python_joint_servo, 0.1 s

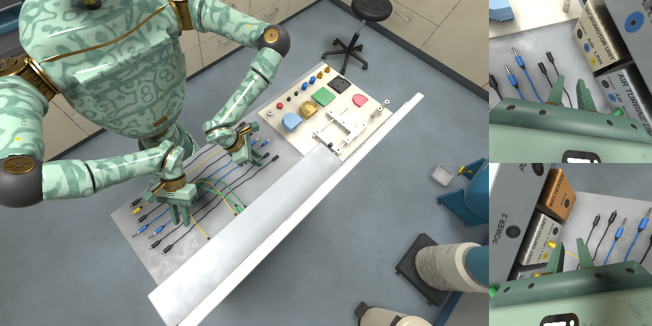R joints 109 18 -126 111 88 -100 10, 509 -155 128, 56 -38 -74, -76 -58 -28, 25. L joints 101 21 -121 108 90 -108 4, 503 172 101, 49 44 -76, 77 -62 14, 25. Torso joints 367. Base. Camera 719 -128 855, -29 31 -91, 67 75 4
right.servo_j([1.906, 0.313, -2.194, 1.930, 1.537, -1.750, 0.173])
right.gripper.move(0.025)
left.servo_j([1.766, 0.368, -2.109, 1.880, 1.565, -1.888, 0.067])
left.gripper.move(0.025)
torso.move(0.367)
base.move(0.000, 0.000, 0.000)

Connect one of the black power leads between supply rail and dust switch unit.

right.servo_j([1.890, 0.280, -2.213, 1.826, 1.696, -1.780, 0.207])
left.servo_j([1.782, 0.357, -2.122, 1.821, 1.703, -1.920, 0.140])
